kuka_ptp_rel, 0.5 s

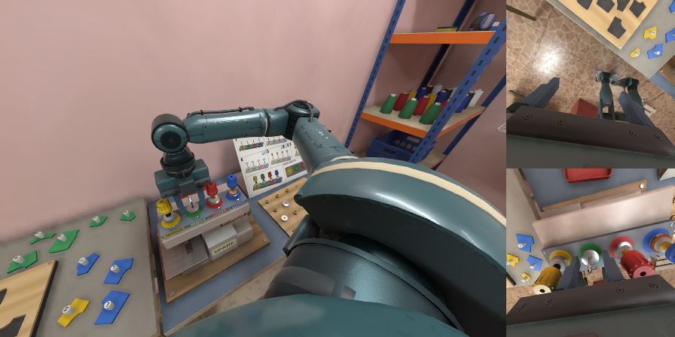R joints 90 52 -86 117 93 -94 85, 401 -200 988, 0 1 -100, -35 -94 -1, 41. L joints -7 114 26 123 120 -92 40, 323 329 1112, 0 0 -100, 0 -100 0, 110. Torso joints 397. Base. Head -51 37. Camera 84 -68 1339, 50 -62 -60, -78 -63 0

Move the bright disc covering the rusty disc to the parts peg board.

R: PTP_REL {A1 -0.03, A2 -0.05, A3 0.01, A4 -0.07, A5 -0.01, A6 -0.02, A7 -0.02}
R: GRIP(25.2)
